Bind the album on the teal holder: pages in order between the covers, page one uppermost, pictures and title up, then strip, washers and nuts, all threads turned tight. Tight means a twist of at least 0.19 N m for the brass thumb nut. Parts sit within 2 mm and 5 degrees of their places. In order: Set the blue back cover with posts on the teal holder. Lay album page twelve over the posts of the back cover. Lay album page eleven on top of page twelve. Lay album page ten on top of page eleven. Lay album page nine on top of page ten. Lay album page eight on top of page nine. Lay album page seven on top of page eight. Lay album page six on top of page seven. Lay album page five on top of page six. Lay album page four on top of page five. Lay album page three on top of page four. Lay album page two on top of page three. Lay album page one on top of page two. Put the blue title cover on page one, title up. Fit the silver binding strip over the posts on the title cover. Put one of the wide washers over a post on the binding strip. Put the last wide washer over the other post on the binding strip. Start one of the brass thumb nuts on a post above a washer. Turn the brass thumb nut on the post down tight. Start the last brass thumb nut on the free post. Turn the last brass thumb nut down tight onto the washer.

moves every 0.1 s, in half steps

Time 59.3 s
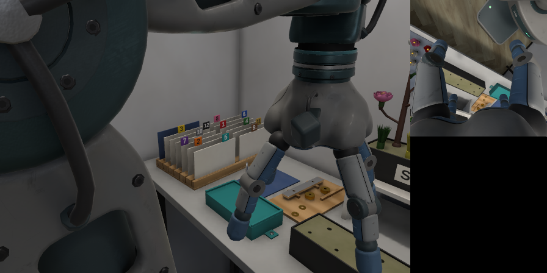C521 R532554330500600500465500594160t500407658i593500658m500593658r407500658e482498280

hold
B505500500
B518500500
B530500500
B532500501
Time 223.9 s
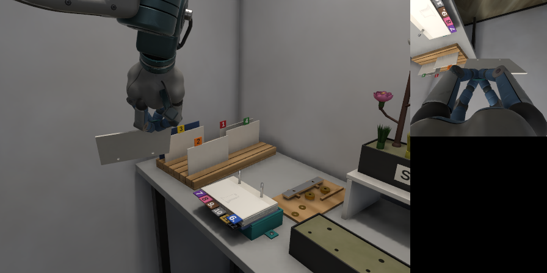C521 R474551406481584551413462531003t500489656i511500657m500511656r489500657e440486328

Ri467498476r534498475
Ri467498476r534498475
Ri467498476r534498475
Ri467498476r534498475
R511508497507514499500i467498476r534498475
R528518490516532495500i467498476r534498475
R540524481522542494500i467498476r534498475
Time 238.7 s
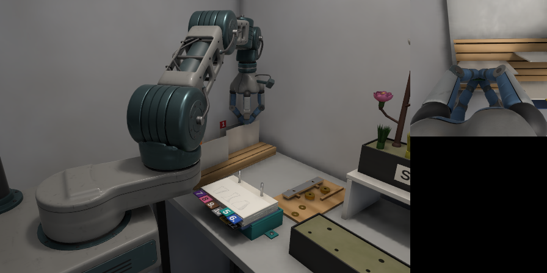C521 R535583503501600500401501510003t500489656i511500656m500511657r489500656e507509438

R500488500
R501468498502498501500
R506454494506498506500
R515452485516500513500
R523452474525502520500
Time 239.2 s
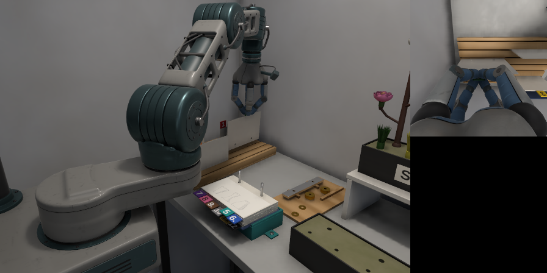C521 R537573502495600507401495509003t500489656i511500656m500511657r489500656e510505433

R526444460533508527500
R523436449537514529500
R522428439538520530500
R522428434538524527500
R518440446529522522500
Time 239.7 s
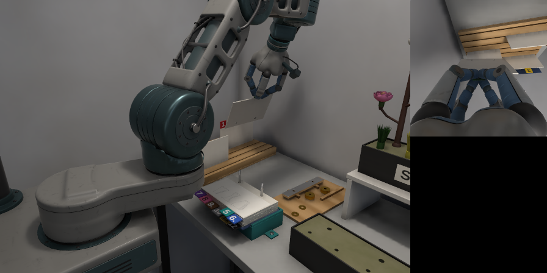C521 R543555489479589541407469519003t500489656i511500656m500511657r489500656e519492411

R511458463521516516500
R504480484510508510500
hold
R500500500
R500500500500500500500
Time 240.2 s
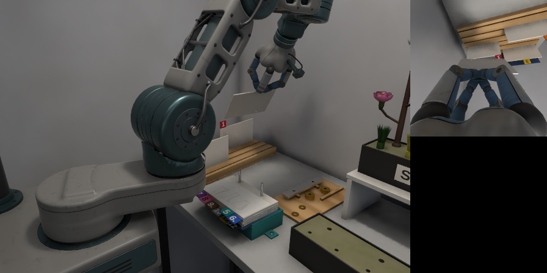C521 R544551486476584548410462522003t500489656i511500656m500511657r489500656e520490403

hold
hold
hold
B494500500
B485500500
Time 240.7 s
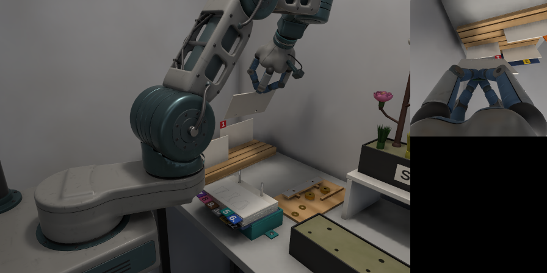C521 R543552485476584548410462522003t500489656i511500656m500511657r489500656e519489403

B476500500
B467500500
B458500500
Rt500520487m499468476 B451500500
B445500500
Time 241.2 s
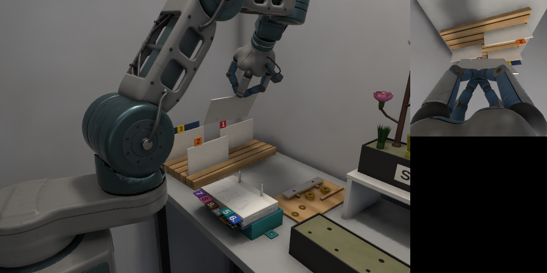C521 R525551471476584548410462522003t500489656i511500656m500511657r489500656e503489391

B440500501
B436500501
B434500501
B433500500
B434500500
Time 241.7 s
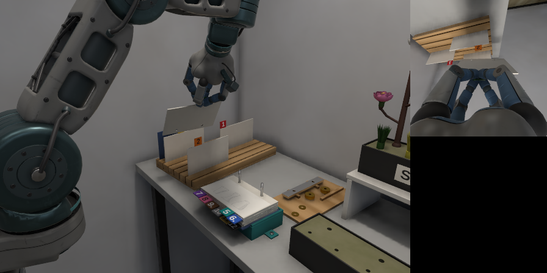C521 R496551450476584548410462522003t500489656i511500656m500511657r489500656e475489369

B436500500
B439500500
B443500500
B449500500
Rt500519488i470500477m499468476 B457500500
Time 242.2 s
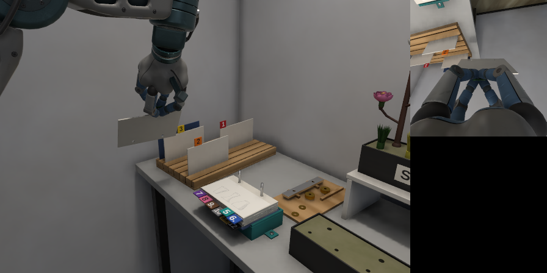C521 R471551430476584548410462521003t500489656i511500656m500511657r489500656e449489349

Rm499468476 B465500500
R502502501m499468476 B473500500
Rm499468476 B483500500
Rm499468476 B493500500
Rm499468476
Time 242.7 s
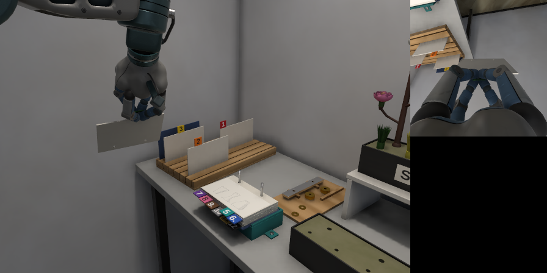C521 R463551424476584548410462522003t500489656i511500656m500511657r489500656e439489341

Rm498468476
Rm498468476
Rm498468476
Rm498468476
Rm498468476
Rm498468476
Rm498468476
Rm498468476
Rm498468476
R506504497504508500500t499519488m498468476
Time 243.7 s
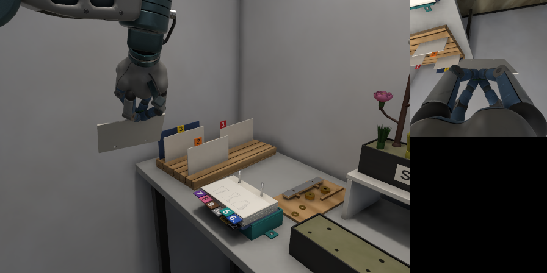C521 R463551424476584548410462521003t500489656i511500656m500511657r489500656e439489341

R525514486513526498500t499519488m498468476
R544522474521542495500t499519488m498468476
R552526467524548493500t499519488m498468476
R554528468524550493500t499519488m498468476
R551530469524550493500t499519488m498468476
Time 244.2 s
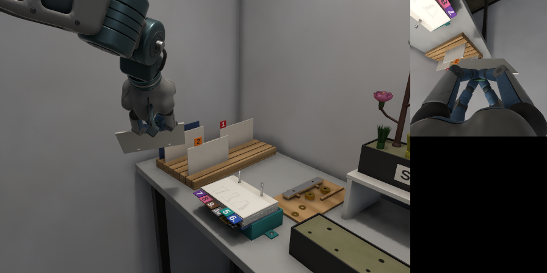C521 R474557419499575567420459544003t500489656i511500656m500511657r489500656e431482328

R550528470524550493500t499519488m498468476
R550528470522550494500t499519488m498468476
R552528471522550494500m498468476
R551528473524550493500m498468476
R550528475524550493500m498468476
